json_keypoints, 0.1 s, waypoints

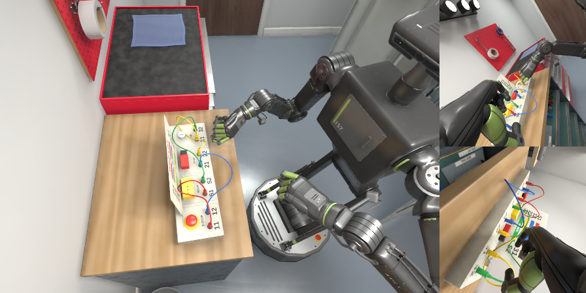R 466 -252 110, 78 -48 -40, 50 86 -6, 29, tips 16 16 107, 16 78 107, 6 43 74, -10 40 66, -21 39 59. L 369 98 232, 15 -36 -92, -31 87 -39, 29, tips 16 -16 107, 16 -77 108, 6 -43 74, -10 -40 66, -21 -39 59. Base. Camera 674 269 901, -23 -47 -85, -93 35 6
{"right": {"points": [371.8, -194.1, 157.6, 453.3, -272.9, 111.3, 477.9, -230.5, 108.4], "thumb": [15.6, 16.4, 107.2], "index": [16.2, 77.9, 107.5], "middle": [6.4, 43.2, 74.1], "ring": [-9.5, 39.9, 66.1], "little": [-21.0, 38.9, 59.2]}, "left": {"points": [350.8, 141.2, 342.9, 361.1, 119.4, 222.8, 376.2, 76.4, 242.0], "thumb": [15.7, -15.8, 107.3], "index": [16.0, -77.3, 107.6], "middle": [6.0, -43.3, 74.1], "ring": [-9.5, -39.9, 65.9], "little": [-20.9, -39.1, 59.4]}, "base": [0.0, 0.0, 0.000]}

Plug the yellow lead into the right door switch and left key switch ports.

{"right": {"points": [347.6, -210.7, 169.1, 428.9, -289.4, 122.0, 453.5, -246.6, 119.0], "thumb": [15.1, 16.0, 107.1], "index": [16.1, 78.0, 107.4], "middle": [6.4, 43.2, 74.3], "ring": [-9.6, 40.9, 65.6], "little": [-21.4, 39.7, 58.7]}, "left": {"points": [349.6, 139.5, 343.2, 361.0, 119.3, 223.0, 375.8, 76.3, 241.6], "thumb": [15.2, -16.1, 107.5], "index": [16.1, -77.4, 107.6], "middle": [6.2, -43.3, 74.5], "ring": [-9.6, -39.8, 65.9], "little": [-20.6, -39.1, 59.4]}, "base": [-0.3, -0.5, 0.000]}
